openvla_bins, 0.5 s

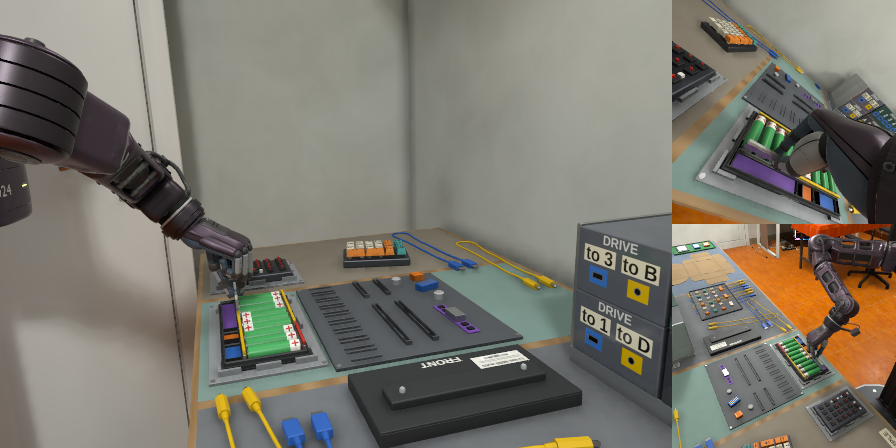R -148 97 718, 10 96 26, 99 -12 6, 0, tips 12 32 105, 14 44 106, 5 37 56, -8 35 49, -18 34 45. Base. Camera 290, -5 -97 -22

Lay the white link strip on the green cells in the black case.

130 139 131 142 127 132 0 128 128 128 128 128 128 128 128 128 128 128 128 128 128 128 128 128 128
